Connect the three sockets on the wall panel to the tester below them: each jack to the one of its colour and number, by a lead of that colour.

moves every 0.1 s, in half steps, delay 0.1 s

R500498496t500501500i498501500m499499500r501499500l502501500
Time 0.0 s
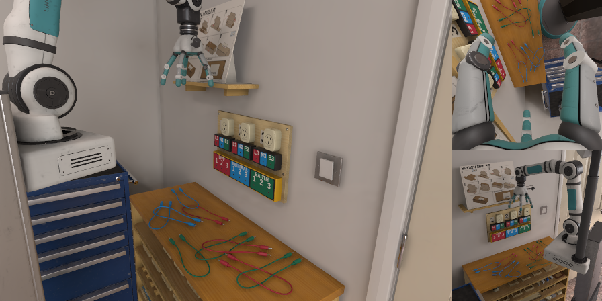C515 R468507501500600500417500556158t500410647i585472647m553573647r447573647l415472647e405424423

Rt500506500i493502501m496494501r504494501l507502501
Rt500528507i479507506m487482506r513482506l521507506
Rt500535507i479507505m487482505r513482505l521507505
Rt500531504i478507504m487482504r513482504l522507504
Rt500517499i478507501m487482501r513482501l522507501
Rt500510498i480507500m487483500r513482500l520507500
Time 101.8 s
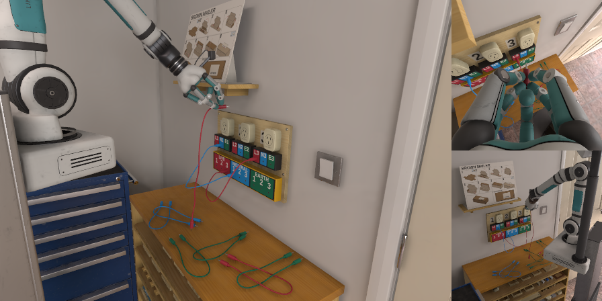C515 R491524482570571509451557434017t500482647i517494647m504509644r512483594l490499644e394422411

hold
hold
hold
hold
hold
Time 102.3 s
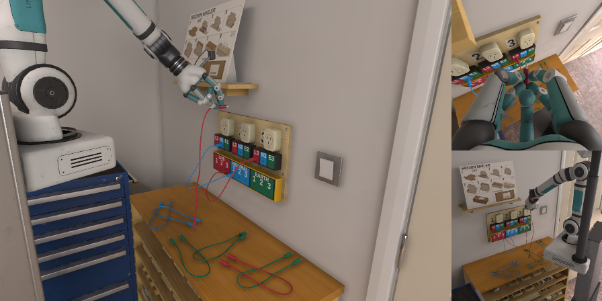C515 R491524482570571509451557434017t500482647i517494647m504509644r512483594l490499644e394422411

hold
hold
hold
hold
hold
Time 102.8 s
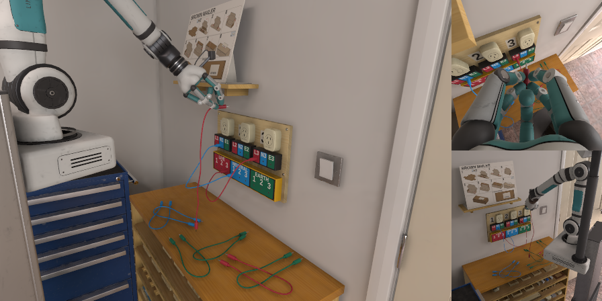C515 R491524482570571509451557434017t500482647i517494647m504509644r512483594l490499644e394422411

hold
hold
hold
hold
hold
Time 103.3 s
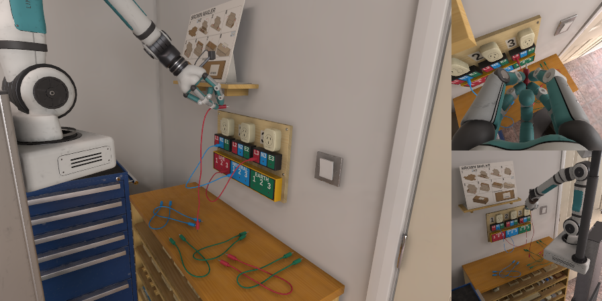C515 R491524482570571509451557434017t500482647i517494647m504509644r512483594l490499644e394422411

hold
hold
hold
hold
hold
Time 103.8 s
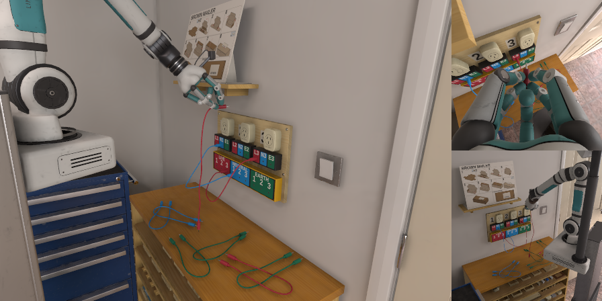C515 R491524482570571509451557434017t500482647i517494647m504509644r512483594l490499644e394422411

hold
hold
hold
hold
hold
hold
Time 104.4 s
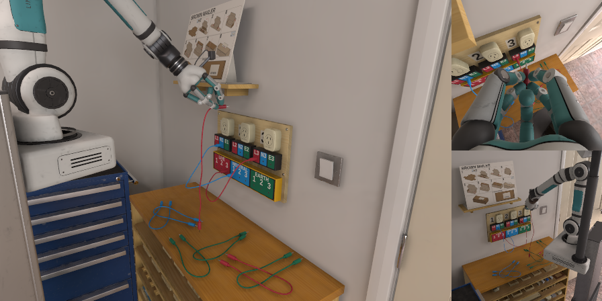C515 R491524482570571509451557434017t500482647i517494647m504509644r512483594l490499644e394422411

hold
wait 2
R496500504
R493500512
R487500521500498500500
R482500529
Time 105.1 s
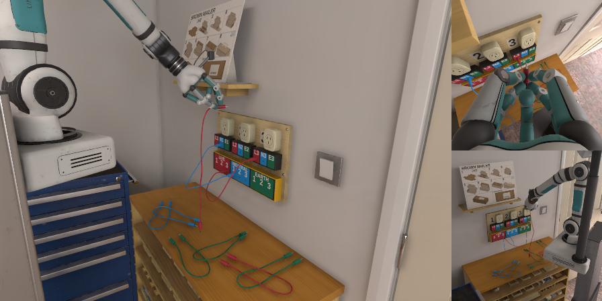C515 R490524483570571509451557434017t500482647i517494647m504509644r512483594l490499644e395422411

R473500544500496502500
R466500558
R458500573500496502500
R451502583
R447502587498498500500
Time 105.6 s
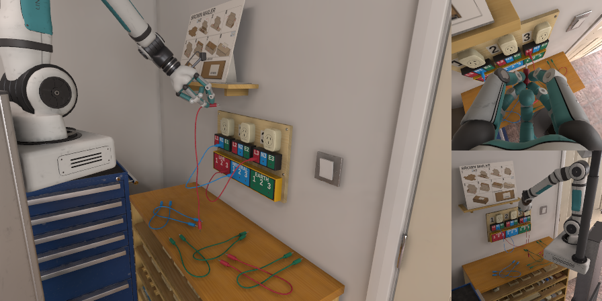C515 R482524498569571511453557433017t500482647i517494647m504509644r512483594l490499644e398422417

R447500587
R447500587500498500500
R449502587502496500500
R449504587502494500500
R449504585500490502500
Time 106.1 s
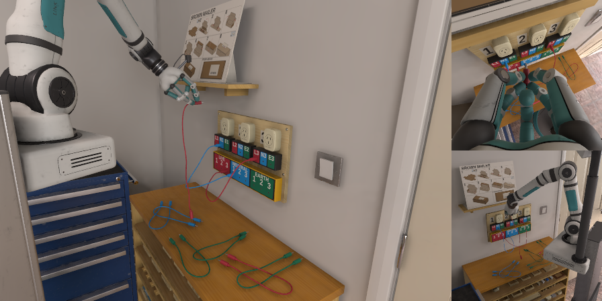C515 R467525523569571512454556431017t500482647i517494647m504509644r512483594l490499644e401425433

R451504585500486502500
R453504587502484502500
R453506587500480502500
R453506587500478500500
R455506587500476500500
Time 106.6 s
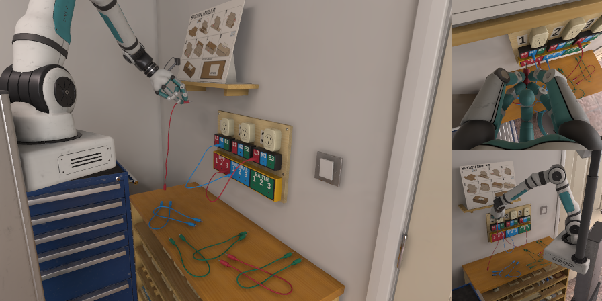C515 R453527548566572520463555425017t500482647i517494647m504509644r512483594l490499644e400430448

R455506587502476502500
R455506587502476502500
R453510587502476500500
R453518585502478500500
R455530577504480498500
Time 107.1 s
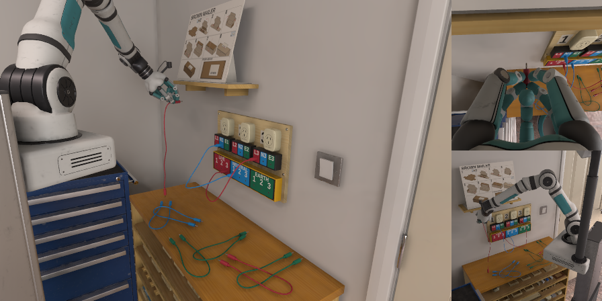C515 R439530574560572534480555419017t500482647i517494647m504509644r512483594l490499644e398438461

R461556557504484498500
R470580530504488498500
R484592499
R494596474
R507592457500502500500
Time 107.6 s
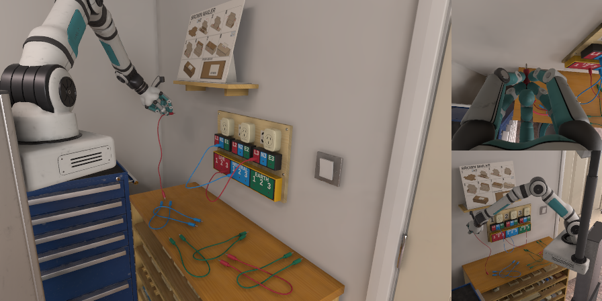C515 R430547587557570543491557418017t500482647i517494647m504509644r512483594l490499644e395448474

R519588449496502498500
R530576442492502499500
R544566433488504501500
R556552428484504501500
R561540426482504499500
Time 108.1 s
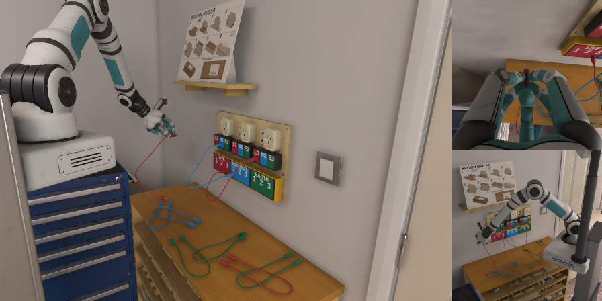C515 R436571573558572537490552415017t500482647i517494647m504509644r512483594l490499644e398452478

R567528426482506497500
R569524424480506497500
R569522426480506499500
R570522429482506501500
R568522440486506499500
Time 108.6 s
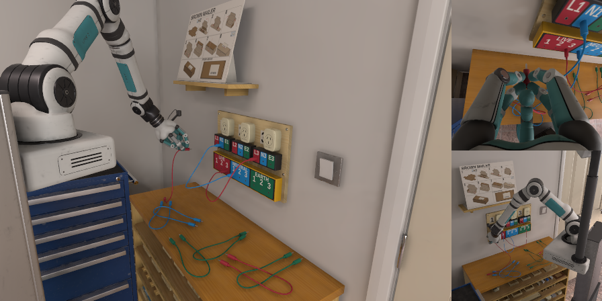C515 R455580553561577521486536408017t500482647i517494647m504509644r512483594l490499644e406452477

R563524454488506499500
R554522473
R545520489498502496500
R540522496
R538528498502500496500
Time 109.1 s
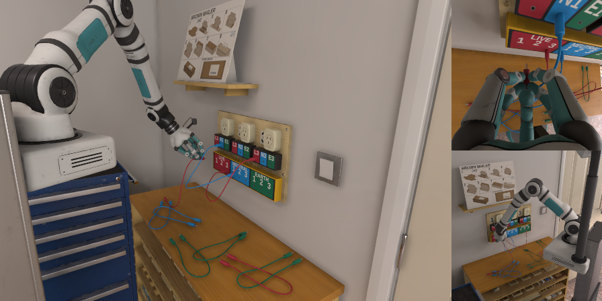C515 R471587543562577512483528406017t500482647i517494647m504509644r512483594l490499644e415456478

R540532496504500494500
R538534492504500494500
R531530488504500496500
R523524489504498498500
R515516491
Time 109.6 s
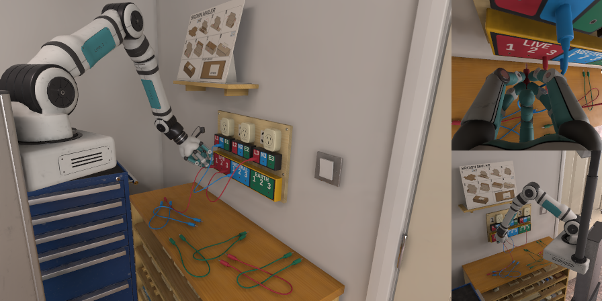C515 R482596542566574513484531406017t500482647i517494647m504509644r512483594l490499644e422464482

R510512493502500500500
R506504496
hold
R500498496
hold
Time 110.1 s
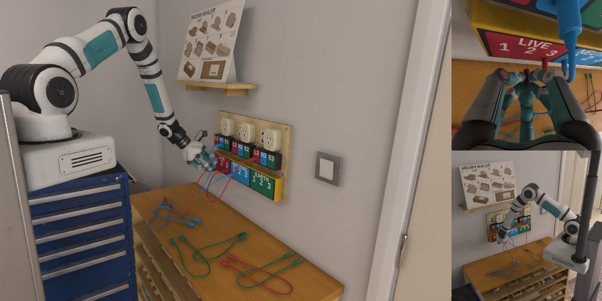C515 R484599542566574514485532406017t500482647i517494647m504509644r512483594l490499644e423465483

hold
R502498498504498494500
R504496500505496490500
R506496502505498492500
R508498501504498496500
R508498503502498498500
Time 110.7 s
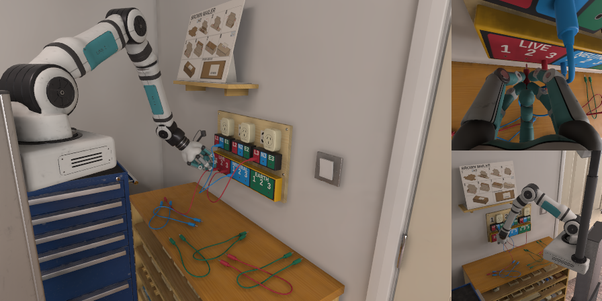C515 R484598542570570517488535407017t500482647i517494647m504509644r512483594l490499644e423466483

R510498503
R510498503
R510498501
R508496501
R508496501
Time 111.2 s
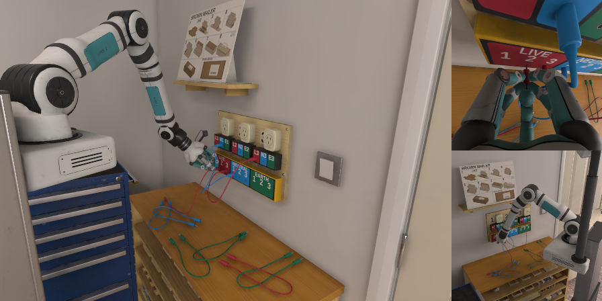C515 R487598544570569518489536407017t500482647i517494647m504509644r512483594l490499644e424467484

hold
hold
R504498500
hold
hold
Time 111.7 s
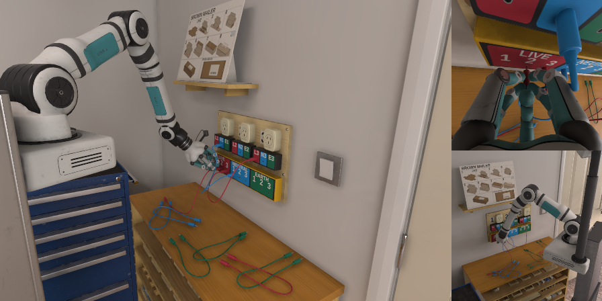C515 R487598544570569518489536407017t500482647i517494647m503510644r512483594l489500644e424468484

R510494503
R516492507
R519492509
R519492511
R521490513
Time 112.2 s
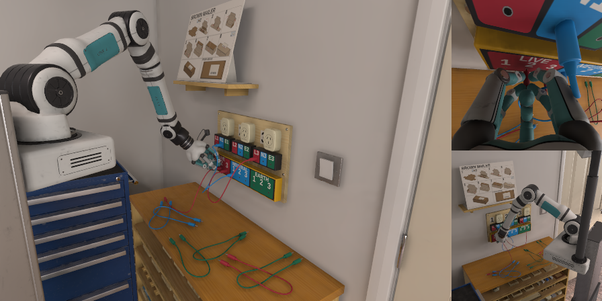C515 R489598545570569518489536407018t500482647i517494647m502511644r512483594l488502644e425468484

R525490512
R529492516
R531492518
R529496516
R525500512
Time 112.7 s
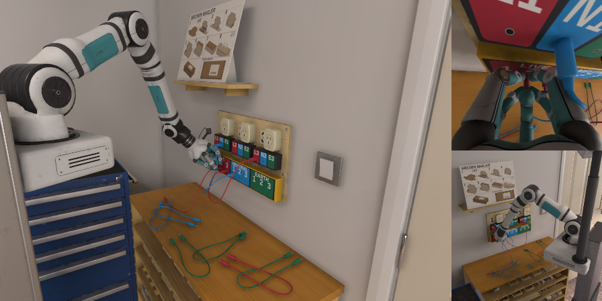C515 R490596547570569518489536407022t500482647i518495647m498517645r512483594l484508644e425468483

R514502505
R504502498
R498502494
R496500492
R496498492
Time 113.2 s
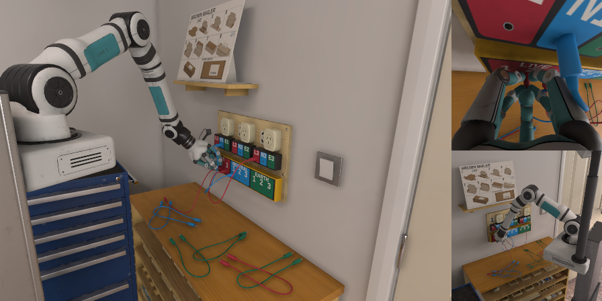C515 R490597546570569518489536407019t500482647i517494647m501513645r512483594l487504644e425468484

Rm496492495l509503495
Rm494494495l509505494
Rm492492494l510506493
Rm503504499l496499499
Rm506507500l491497500
Rl491496500
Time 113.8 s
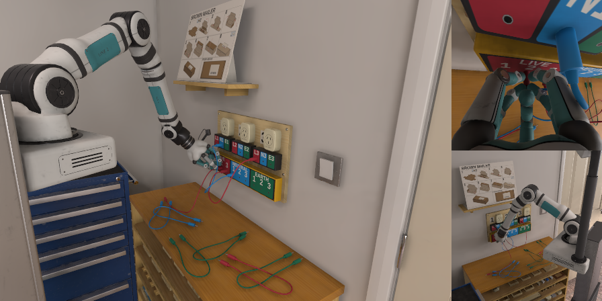C515 R489597546570569518489536407018t500482647i517494647m503511644r512483594l488502644e425468484

Rm506506501l492495501
Rm503500502l500496502
Rm501497502l503498503
Rm500496502l504499502
hold
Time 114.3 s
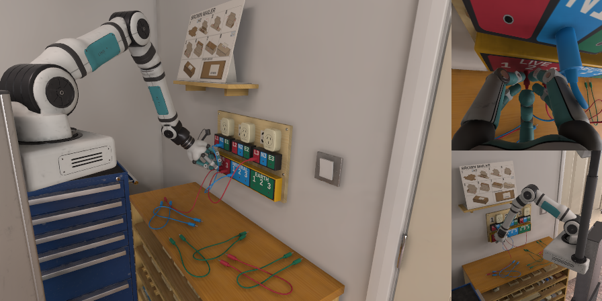C515 R489597546570569518489536407023t500482647i517494647m510517646r512483594l481496646e425468483

Rm500498500
Rl501500500
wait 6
R498492494
R491488491
R483482487
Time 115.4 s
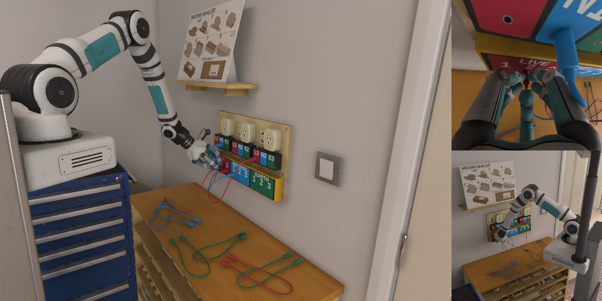C515 R489597546570569518489536407021t500482647i517494647m509514647r512483594l484496647e425467483

R479476483
R471468480498500502500
R466462476494500506500
R468464476495502508500
R475468480495502508500
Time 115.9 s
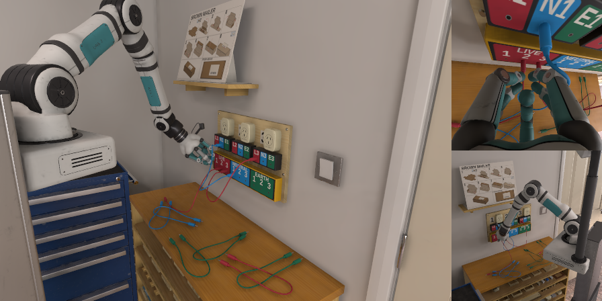C515 R481589541568571517488533406021t500482647i517494647m509514647r512483594l484496647e420459479

R479472483495500508500
R481472485495500510500
R479462485493500510500
R479452483493500510500
R483452485495500510500
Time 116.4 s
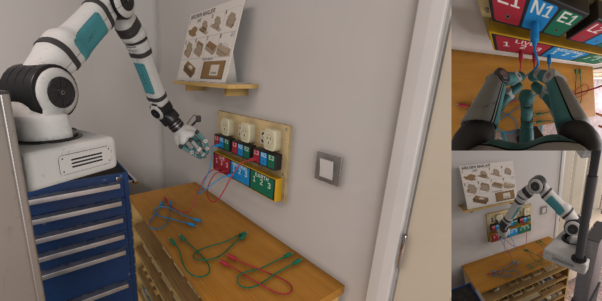C515 R475580537562578512485527405021t500482647i517494647m509514647r512483594l484496647e417450473

R487458489497500508500
R487464491496500506500
R479468491494496506500
R453484491491484511500
R427504491489472513500
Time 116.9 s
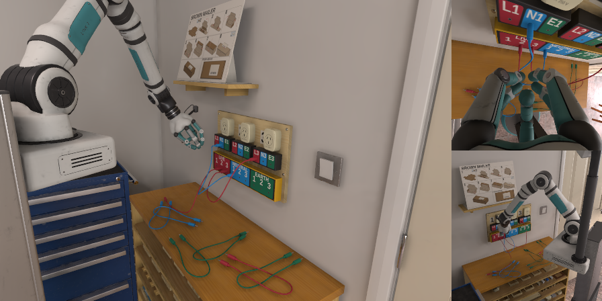C515 R469571535555583510486521403021t500482647i517494647m510514647r512483594l484496647e414443465

R409528492489464511500
R401550494489460511500
R404566502491454511500
R413574511493448512500
R431580520495446518500
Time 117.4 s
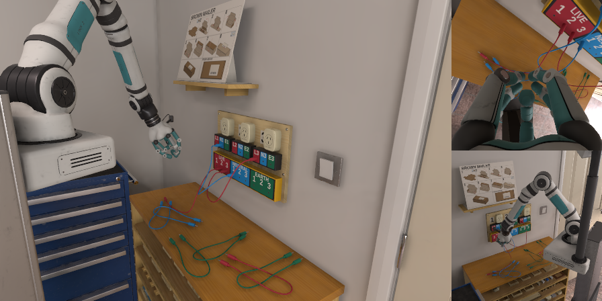C515 R443583535541589519523510403021t500482647i517494647m510514647r512483594l484496647e407442466

R452586529499446520500
R474588540505446522500
R491588545507448524500
R501584548511450523500
R507580548515454523500
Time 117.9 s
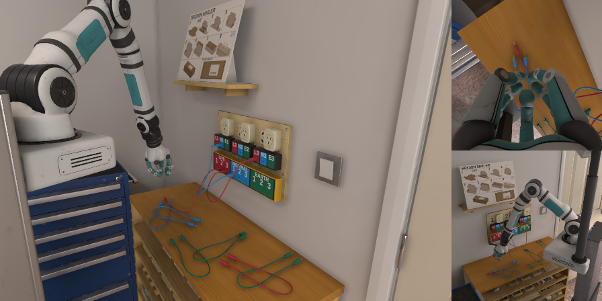C515 R432608545510594534564520426021t500482647i517494647m510514647r512483594l484496647e413456479

R508576540515462519500
R508570532513470513500
R505564522511478509500
R505558512508486507500
R504550506
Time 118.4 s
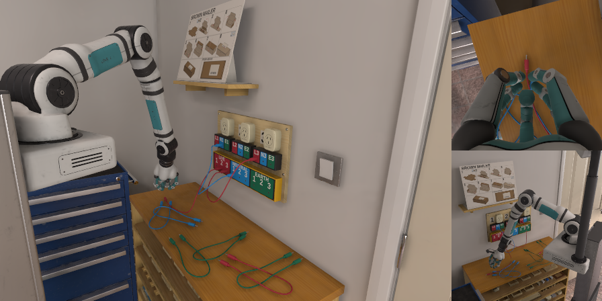C515 R432628555486589543579536451021t500482647i517494647m510514647r512483594l484496647e425477488

R502540502
R502524498502500500500
R502512496
R502504498
hold
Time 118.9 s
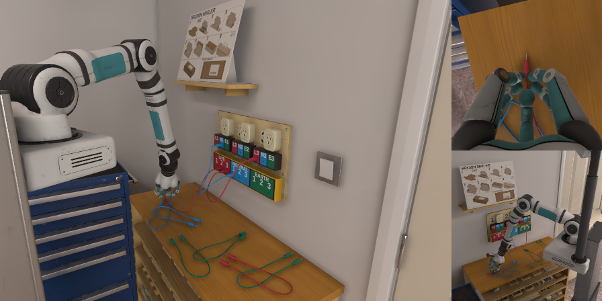C515 R433636556484588544580538453021t500482647i517494647m510514647r512483594l484496647e428487491

hold
hold
Rm495492499l509502499
hold
Rm496494500l507502500
hold
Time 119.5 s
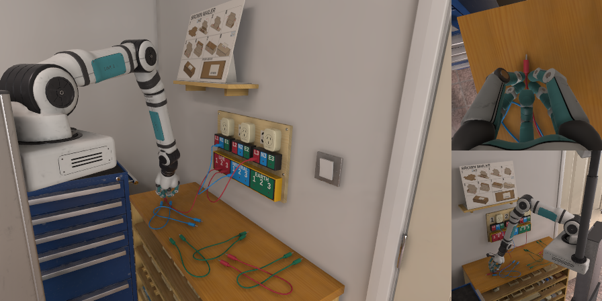C515 R433636556484588544579538453016t500482647i517494647m505507646r512483594l491497646e428487491

hold
hold
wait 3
R496500506
R493504516
R488508529
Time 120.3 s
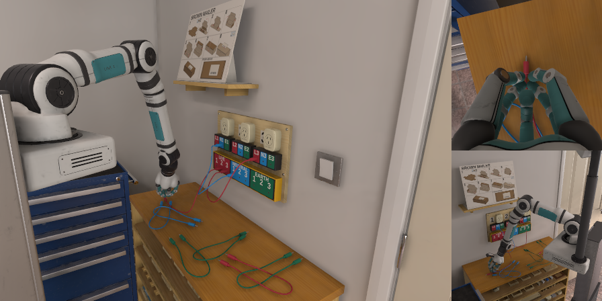C515 R432636557484588544580538453016t500482647i517494647m505506647r512483594l492498647e427487491

R486510537
R488516529
R493520518
R496520506
R498514500
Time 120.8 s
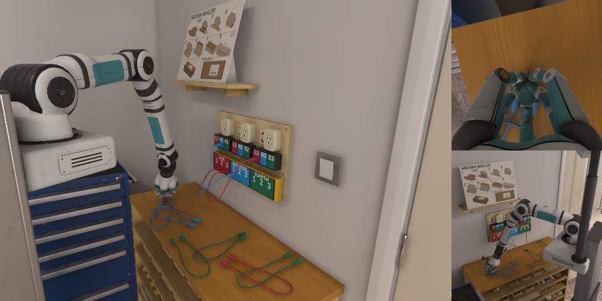C515 R429641565484588544580538453016t500482647i517494647m505506647r512483594l492498647e424494494

R500508498
Rm498500499l501502499
R500500496m496500499l502503499
Rm495500498l502504498
R500500498m494500498l503505498
R503500512m492500497l503506497
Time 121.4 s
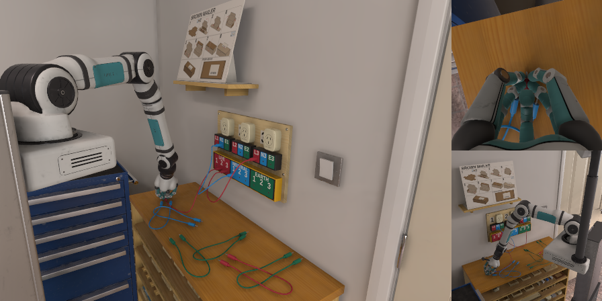C515 R429643565484588544579538453016t500482647i517494647m506507647r512483594l492497647e424496494

R506500528500502500500l504506497
R508502540500504500500
R509502544500504498500
R508502540500504498500m502496500l503500499
R506502530m503493499l505499498
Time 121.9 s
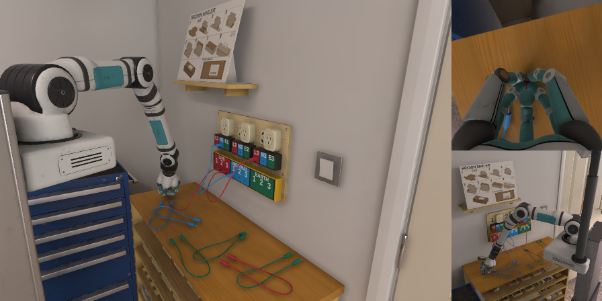C515 R431643575486589544579537451017t500482647i517494647m503509647r512483594l490498647e423500495

R503502516m504492499l506500497
Rm502493498l506502497
Rm498496498l505505497
Rm494499497l504507497
hold
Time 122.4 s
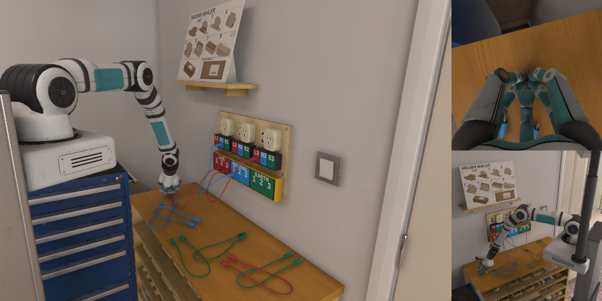C515 R431643578486589544578537450016t500482647i518493647m509504647r512483594l493495647e423503496

hold
hold
R503488492
R505476484
R510474467
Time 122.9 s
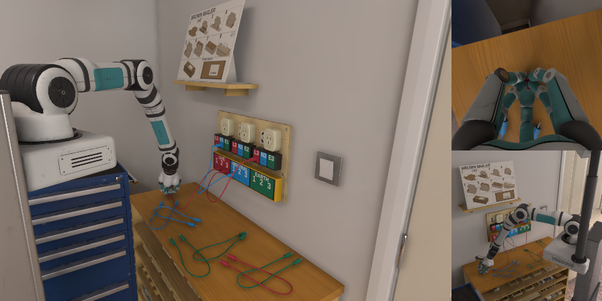C515 R432642577486589544578537450017t500482647i518494647m508506647r512483594l492498647e423502496

R513478453
R511484457
R508490469m498501500l499497501
R505496484
hold
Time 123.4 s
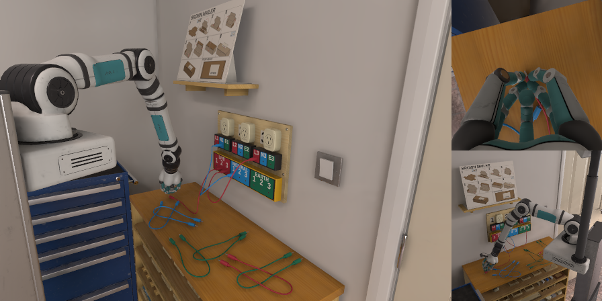C515 R434638569486589544578537450015t500482647i518494647m506506646r512483594l493499646e426493493

hold
hold
hold
Rm505508501l491497501
hold
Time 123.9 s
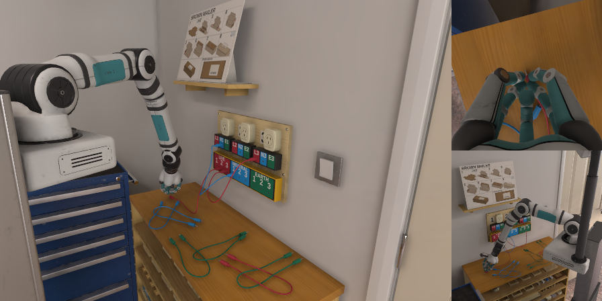C515 R435638569486589544578537450016t500482647i518494647m505507647r512483594l492497647e426493493

Rm504506500l493498500
Rm502502500l498499500
hold
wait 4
R502498494506494504500
R505500492512486505500
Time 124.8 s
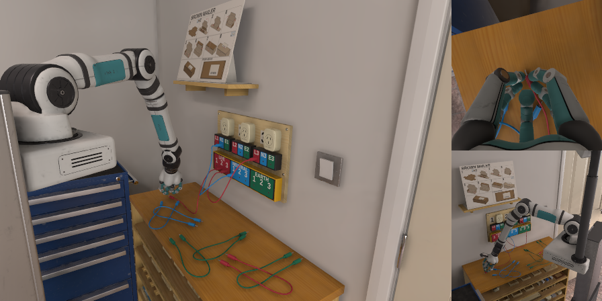C515 R435638569486589544578537450021t500482647i518494647m509513647r512483594l485495647e426493493

R511504489521476509500
R515504489529466514500
R519504489533462518500
R519506489531462520500
R515516489523470517500
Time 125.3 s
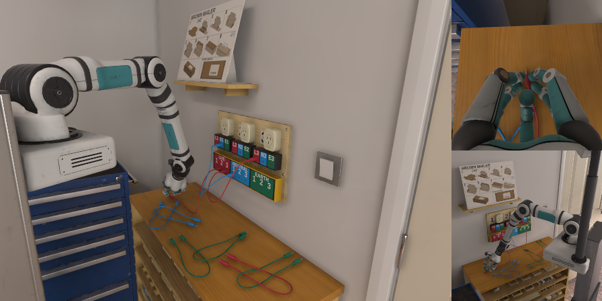C515 R437638567465575555582553480021t500482647i518494647m509513647r512483594l485495647e437501490

R509524491515480511500
R504526496506490506500
R500522496
R500512496
Rl499501500
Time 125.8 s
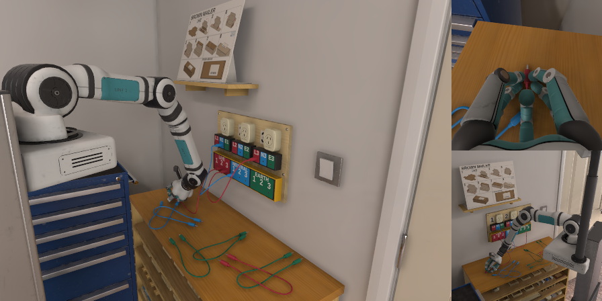C515 R439644566449565556579562500021t500482647i518494647m510513647r513483593l485494647e443516486

Rm499502500r499501500l498502499
Rm499503500l497503499
Rm499504500r498502501l497504499
R500502498m499505501r498502503l496504500
R500504498m499505502r499502504l496503502
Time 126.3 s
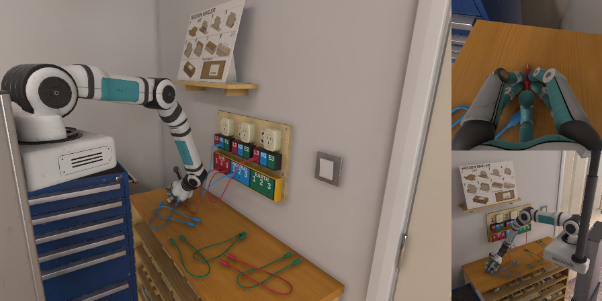C515 R439644566449565556579562500020t500482647i518494647m509513646r512483592l485495645e443516486

Rr499501505l497503503
hold
Rm501500501r501498498l500499502
Rr502497496
Rm502502502r503496493l497498502
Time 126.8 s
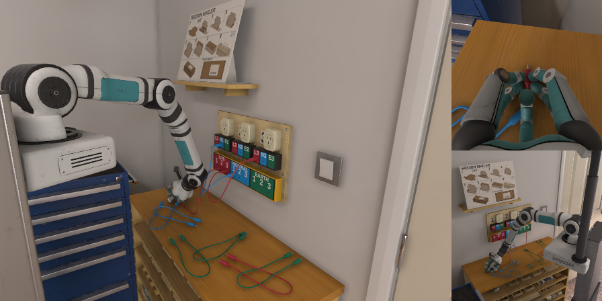C515 R439644566449565556579562500020t500482647i518494647m509512646r512483594l487495647e443516486

Rm502504503r501498496l494500502
Rm501507503r500501500l492501502
Rm501509504r499502503l490503502
hold
hold
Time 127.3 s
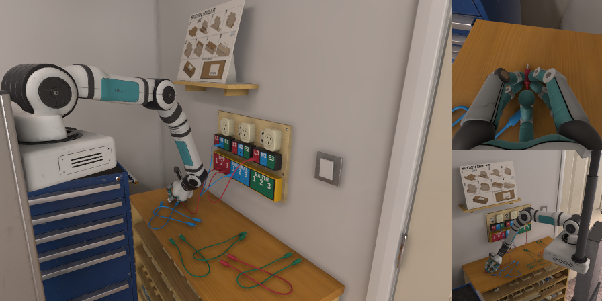C515 R439645566449565557579562500021t500482647i518494647m510511647r513482591l485494646e443516486

hold
hold
Rm492490496l510504498
Rm488485489l516506491
Rm489487489
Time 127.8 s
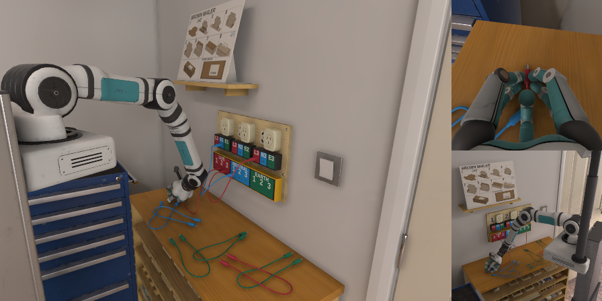C515 R439644566449565557579562500020t500482647i518494647m509511647r513483593l485494646e443516486

Rm492491491r499501501l510505493
Rl508506494
Rm491493493r498502503
hold
hold
